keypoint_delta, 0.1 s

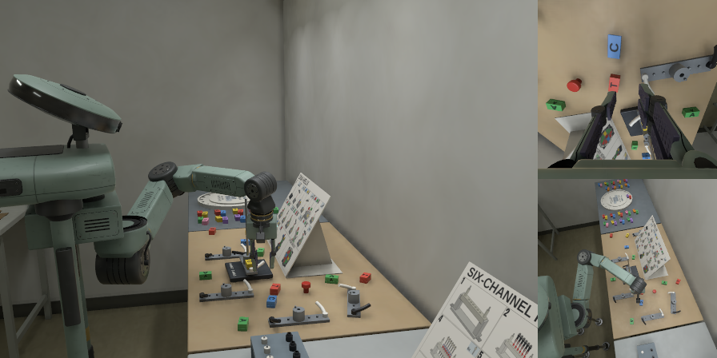R -27 521 1329, 1 98 22, -100 0 5, 35. Base. Camera 1478, 0 20 98, 100 2 0

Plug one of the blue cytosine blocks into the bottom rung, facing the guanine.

R512510457504501492505501502 B500500500
